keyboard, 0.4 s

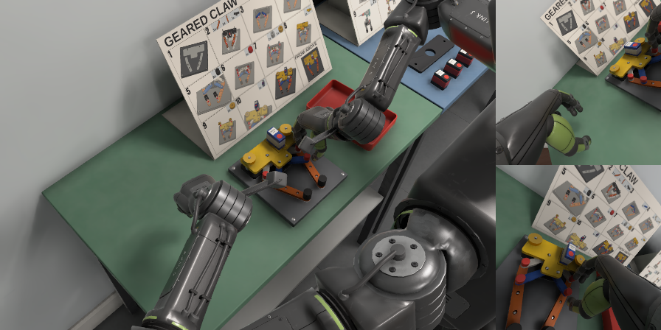R 136 860 642, -1 100 1, -50 -2 87, 34, tips 15 22 124, 23 71 125, 6 72 125, -10 40 66, -21 39 59. L -67 804 443, 2 100 0, 49 -1 -87, 47, tips 15 -16 124, 24 -78 126, 6 -77 125, -10 -40 66, -22 -39 59. Base. Camera 915, 0 82 57, 100 0 0

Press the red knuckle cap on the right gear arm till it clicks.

R> d1 r17 w2 index 0 2 0 L> x1
